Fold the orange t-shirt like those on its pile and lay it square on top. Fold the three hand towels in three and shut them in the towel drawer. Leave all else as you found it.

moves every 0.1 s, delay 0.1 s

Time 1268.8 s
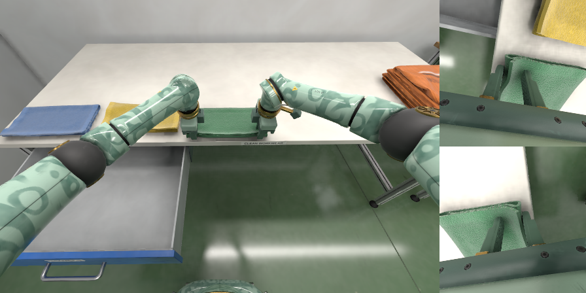C552 R540630368499598518502518402030e585561303 L477631366500598518497482598028e434577299 E500552

R500501499499500500497 L500500499500500500497
hold
R500501500500500499497 L500501500500500500497
hold
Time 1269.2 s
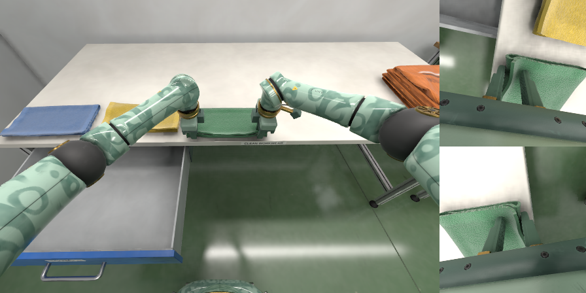C552 R540630368499598518502518402026e584560303 L477631366500598518498482598024e434577299 E500552

R500502500500500500497 L500501500500500500497
hold
R500502499499500500497 L499501500500500500497
hold
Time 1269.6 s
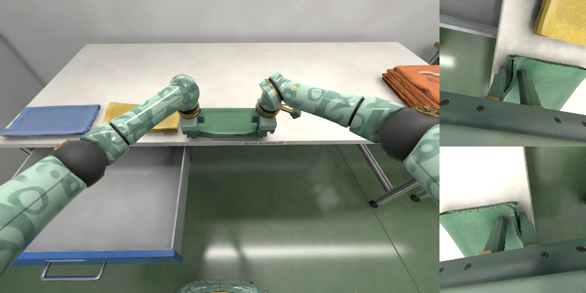C552 R539630368499598518502518402022e584560304 L477631366500598518498482598020e434577299 E500552

R500502500500500500497 L500501500500500500497
hold
R501502500 L500501501500500500497
R501502500499500500497
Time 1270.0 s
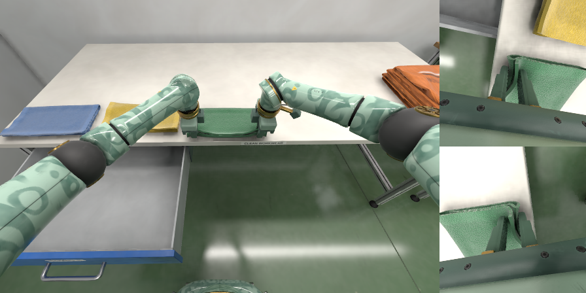C552 R539630368499598518502518402020e584560304 L477631366500598518498482598015e434577299 E500552

L499501500500500500497
hold
L499501500500500500497
hold
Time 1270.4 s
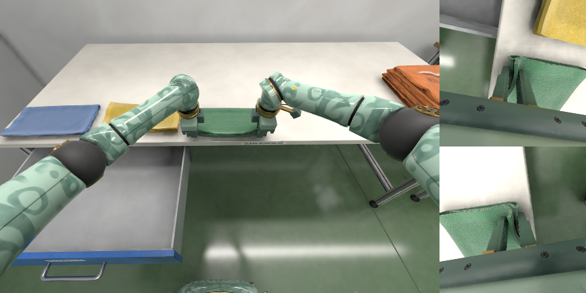C552 R539630368499598517502517402019e584560304 L477631366500598518498482598012e434577299 E500552

hold
hold
R501502500500500500491 L500502501499500501494
R501502500500500500491 L500502501499500501494
R501503500500500500492 L499503500500500500500
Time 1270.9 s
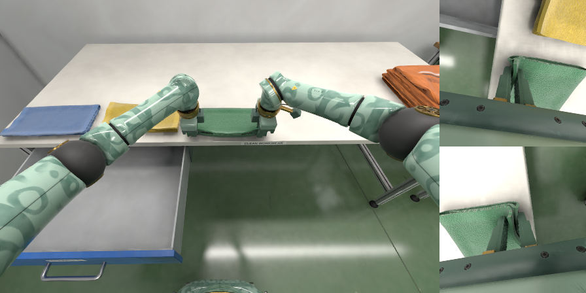C552 R539630368499598518502518402012e584560304 L477631367499599517498483598008e435577299 E500552

R500504500500500499494
R500504500500500499495
hold
hold
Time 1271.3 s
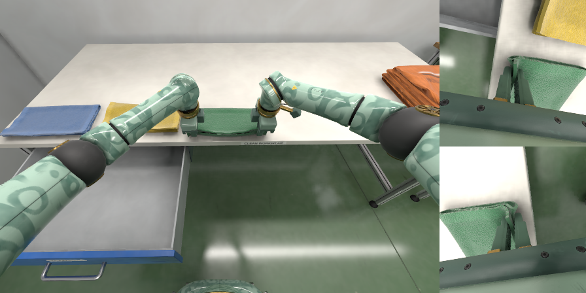C552 R539629368500598518503518402008e584560304 L477631366500598518498482598008e434577299 E500552

hold
R501498500 L499496501
R501492501 L499490502
R501488501 L500486503
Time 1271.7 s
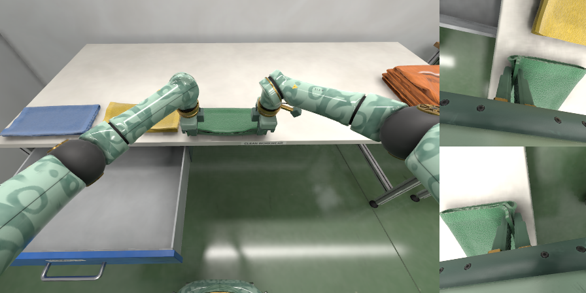C552 R539628368500598518503518402007e585559303 L477629366500598517498483598007e434576299 E500552

R500484501 L500483502
R500484502 L500483502
R500486504 L500485504
R500486505 L500486505
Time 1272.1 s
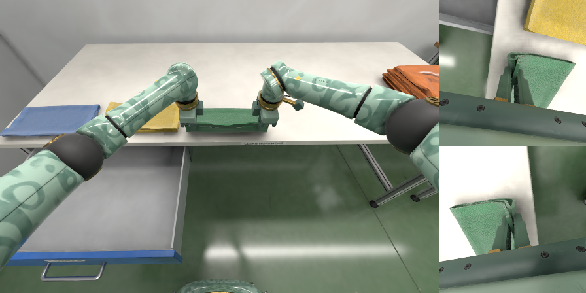C552 R539622369500598518503518402007e585556304 L477622368500598517498483598007e434573300 E500552

R500486504 L500487504
R500486504 L500486504
R500486505 L500486504
R500487505 L500487504
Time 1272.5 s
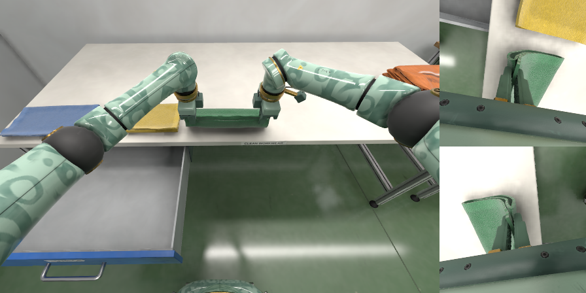C552 R539616371500598518503518402007e584552305 L477617370500599517498483598007e435570302 E500552

R500487504 L500487504
L500491503
R501497500
hold
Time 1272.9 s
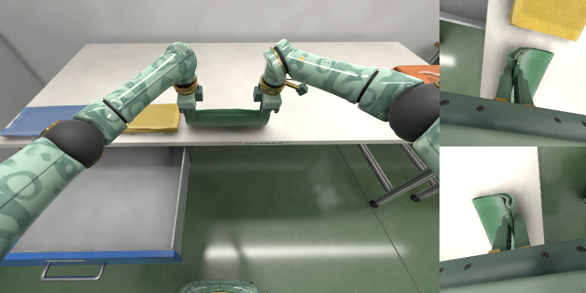C552 R540613373500598518503518402007e583551306 L477613371500599517498483598007e436568303 E500552

R500499500
hold
hold
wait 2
R500491502 L500491501
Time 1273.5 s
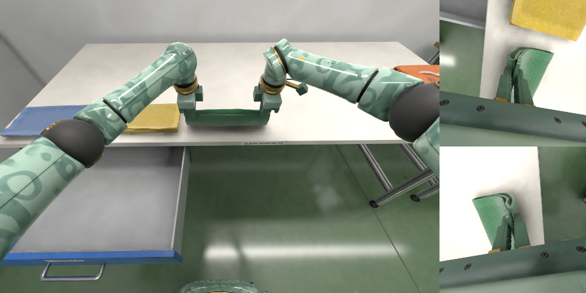C552 R539613373500598518503518402007e583551306 L477613371500598517498483598007e436568303 E500552

R500482504 L500482504501500500500
R500477505501500500500 L500477506
R500478505 L500478505
R500478506501500500500 L500478505501500501500
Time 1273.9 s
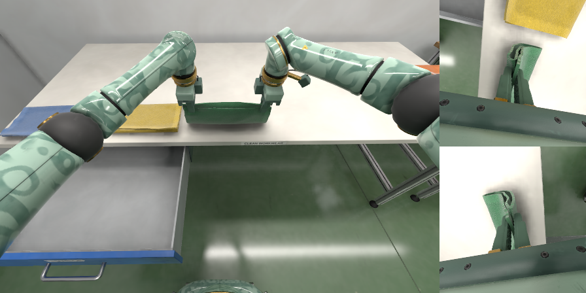C552 R539605375500598518503518402007e582546306 L477605374500598518498482598007e437563305 E500552

R500478505 L499479504
R499478500501500500500 L499478500501500500500
R498480495 L498479496
R498480494501500500500 L497479494502500500500
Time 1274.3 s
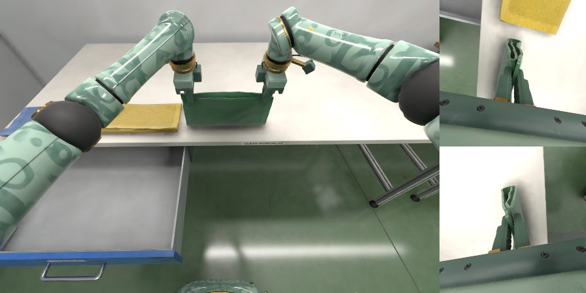C552 R539596375499598519503519402007e583541307 L477596374500598519498481598007e437559306 E500552

R498480493501500500500 L496480493
R498480494 L496480493
R497481492501500500500 L497481492
R497487486 L496487487
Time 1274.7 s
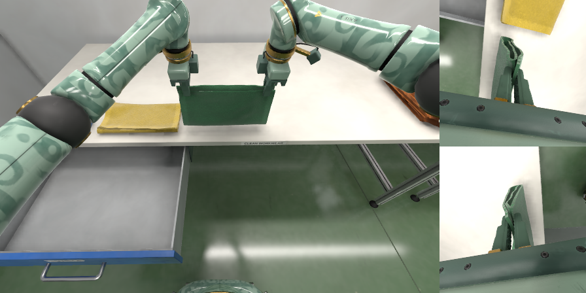C552 R538588373499598521503521402007e585537306 L475588371500598521498479598007e433556306 E500552

R497494479 L496494480
R497497476 L496498476
R497497476 L496498475500500500500
R496497476 L496498475
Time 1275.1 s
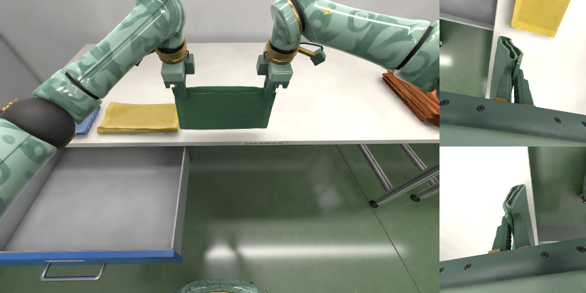C552 R536586364499598521503522402007e591536304 L474586362500598521498479598007e425558304 E500552

R496499476 L496499476
R496503477 L495503477e485505494
R497507478 L495507478
R497509479 L496510479
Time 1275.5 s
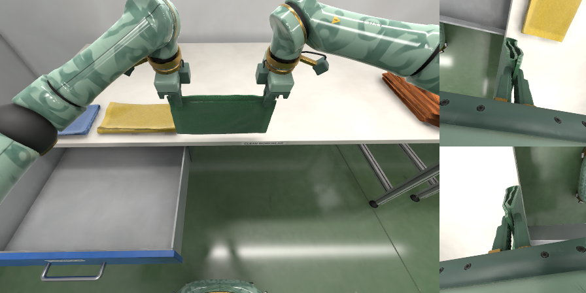C552 R535587354499598522503522402007e595537302 L472588353500598521498479598007e418560302 E500552

R497510480 L496510480
R496509480 L496509480
R497508481 L496509481
R498505487 L497506488
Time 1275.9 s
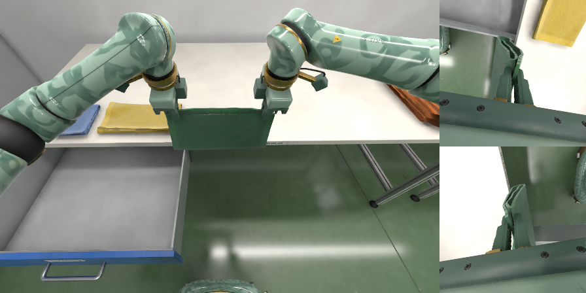C552 R533591346499598522503522402007e598539301 L471592345500598521498479598007e412562299 E500552

hold
hold
hold
hold
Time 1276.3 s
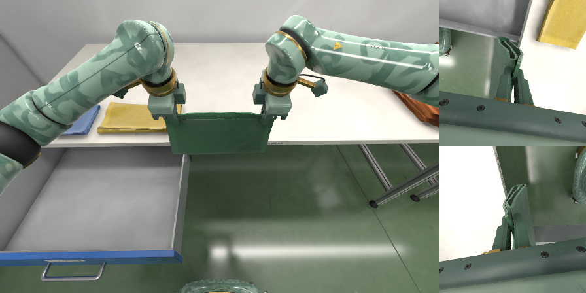C552 R533592345499598521503521402007e598539301 L471593344500598520498480598007e411562298 E500552

B500502500
B500508500
B500517501
B499525501
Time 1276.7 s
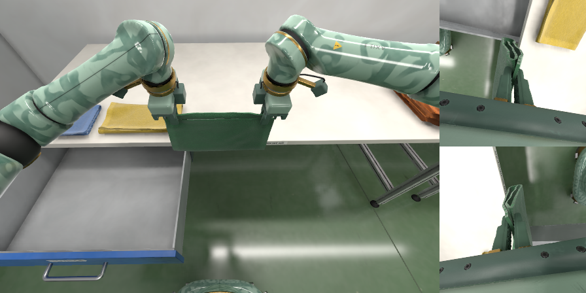C552 R533592345499598521503521402007e597539301 L470593344499598520498480598007e411562298 E500552

B499532501
B499539501
B499546501
R499500500 B499552501
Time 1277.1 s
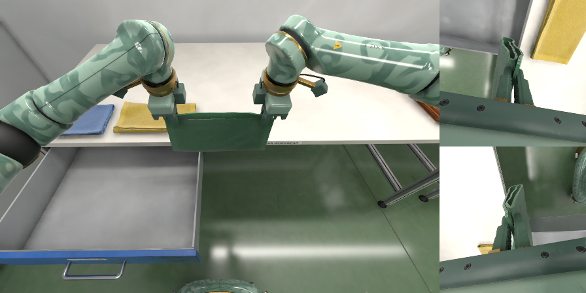C552 R533592345499598521503521402007e597539301 L470593344500598520498480598007e411562298 E500552

L498499499 B498556502
B498559502
B498561501
B498564501
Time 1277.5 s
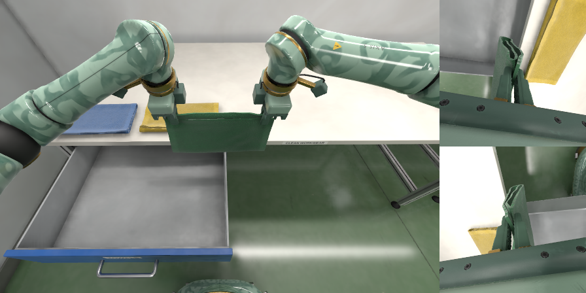C552 R533592345499598521503521402007e598540301 L470592344500598520498480598007e411562299 E500552

B498564502
B499564502
B499562502
B498558502
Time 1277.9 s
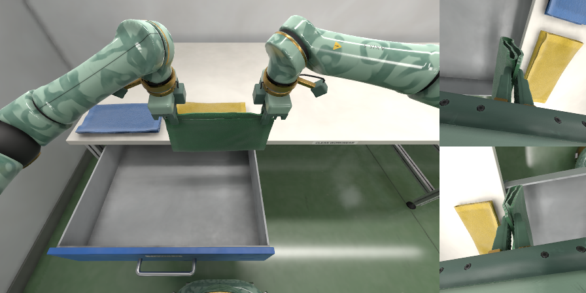C552 R533592345499598521503521402007e598539301 L471592344500598520498480598007e412562298 E500552

B498555502
B499551501
B499545501
B499539501
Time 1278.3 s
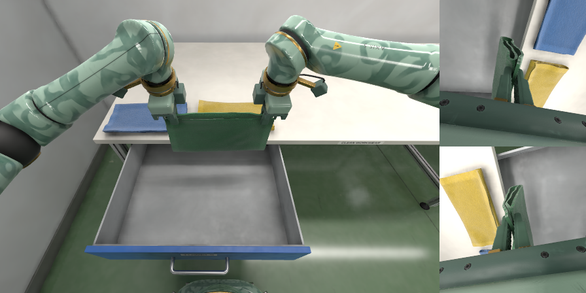C552 R533592345499598521503521402007e598539301 L471593344500598520498480598007e412562298 E500552

B499531501
B499524501
B500516501
B500509500
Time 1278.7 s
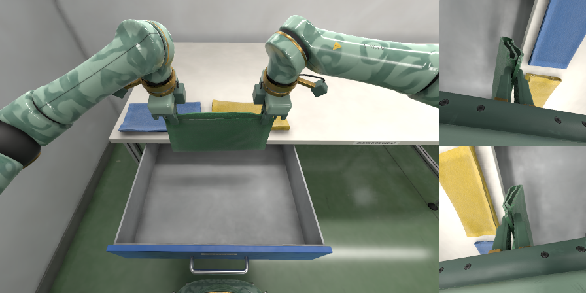C552 R533592345499598521503521402007e598539301 L471592344500598520498480598007e412562299 E500552

hold
hold
hold
hold
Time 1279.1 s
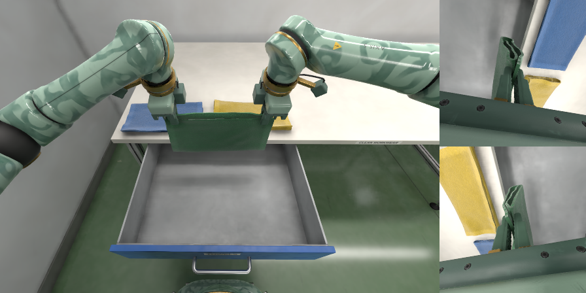C552 R533592345499598521503521402007e598539301 L471592344500598520498480598007e411562299 E500552

hold
hold
hold
hold
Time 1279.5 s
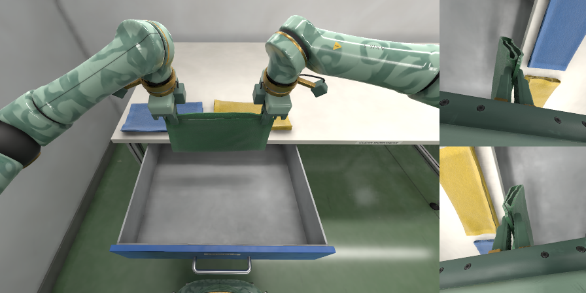C552 R533592345499598521503521402007e598539301 L471592344500598520498480598007e411562299 E500552

hold
hold
R502510502 L501510503
R503521505500501500500 L503521506
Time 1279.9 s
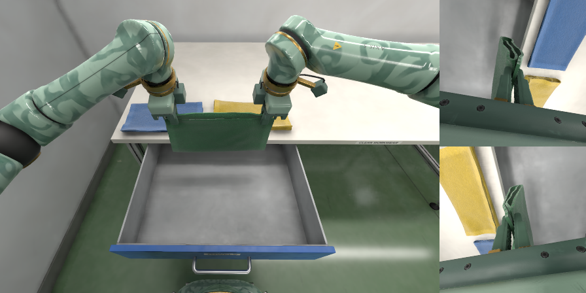C552 R533593346499598521503521402007e598540301 L471594344500598520498480598007e412563298 E500552

R504526507 L504527508500501500500
R504526507500501500500 L503526509
R503526506500501500500 L503525508501501500500
R503525506 L503525508
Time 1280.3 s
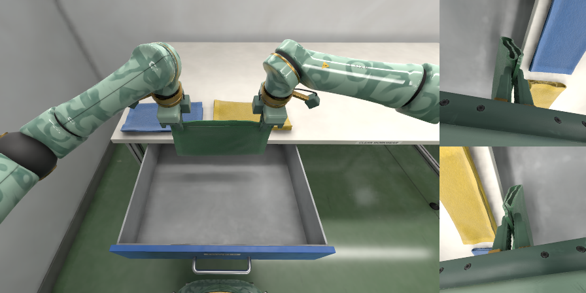C552 R534605349499598520501520402007e597547301 L472605348500598520499480598007e416571297 E500552

R504525506501501499500 L503526508
R504526506501502499500 L504526508e510519493
R502526505 L502526506
R501526503 L501526504501501500500
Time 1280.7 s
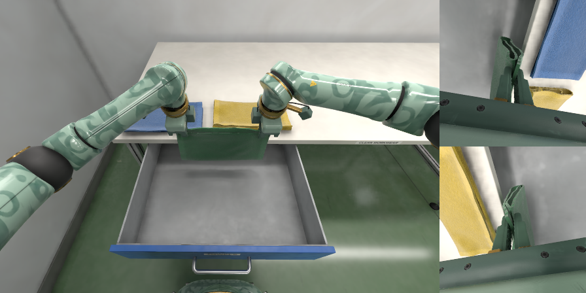C552 R536616351501598521500521402007e596553301 L473617351500598520500480598007e420579294 E500552

R500526502 L500526503
R500526502 L500526503
R500526503 L501527503
R500524503 L501525503
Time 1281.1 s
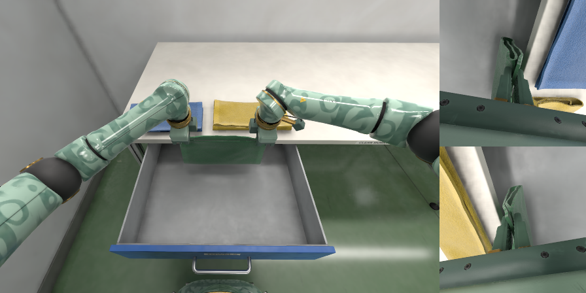C552 R536628353501598521500521402007e593560300 L474628352500598520501480598007e422583292 E500552

R500515501 L500516502
R500505500
hold
hold
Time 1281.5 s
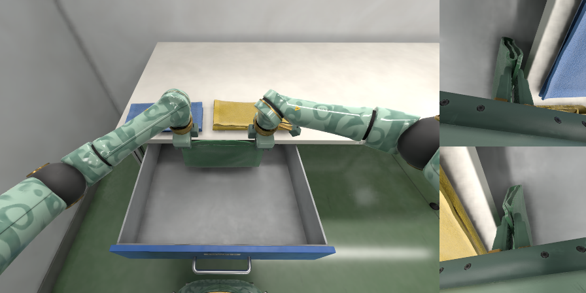C552 R536632353501598521500521402007e592562300 L474633353500598521501479598007e423585291 E500552

hold
R501504498 L500504498
R500508496500500501500 L500509496
R500511494 L500511495
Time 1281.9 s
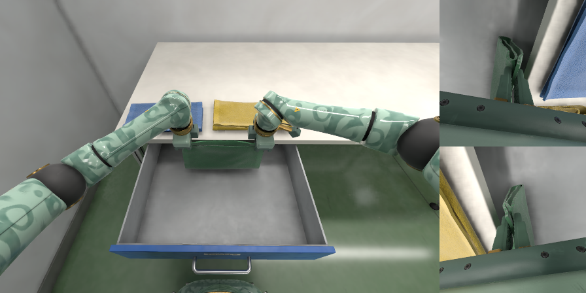C552 R536634352500598521500521402007e593563299 L474635352500598521501479598007e422586290 E500552

R500511494 L500511494
R500512490 L499512490
R500512487 L499512487
R500513485 L500512485
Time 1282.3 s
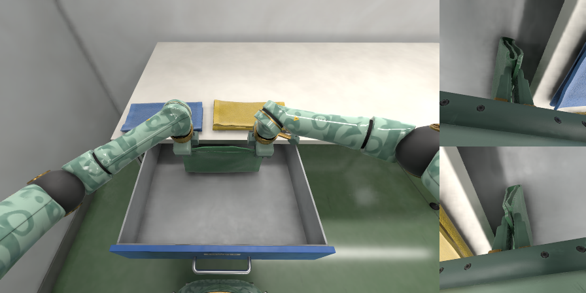C552 R536639348500598521500521402007e594566298 L473640349500598521501479598007e421589287 E500552

R500513485 L500512485
R500511485 L499512486
R500511486 L499511486
R500510487 L500511486500499500500
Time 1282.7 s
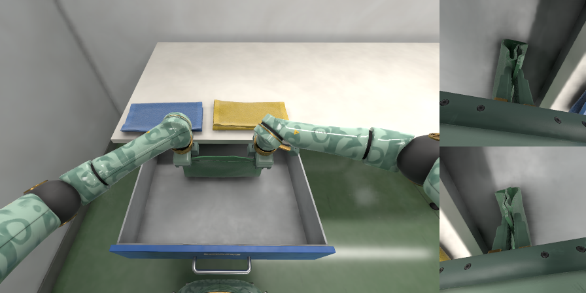C552 R536644343500598521500521402007e595570295 L473645343500598521501479598007e419592283 E500552

R500510486 L500510487
R500510486 L500510487
R500510486 L500510486
R500510486 L499511486
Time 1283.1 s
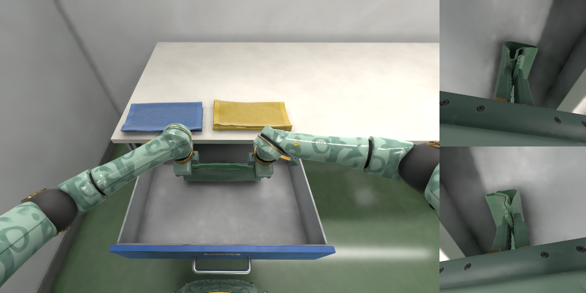C552 R536649337500598521500521402007e597573293 L473650337500598521500479598007e417594280 E500552

R500510487e501503498 L500510487
R500512486 L500511486
R500512485499500500500 L500513485499500500500
R500513483 L500513484
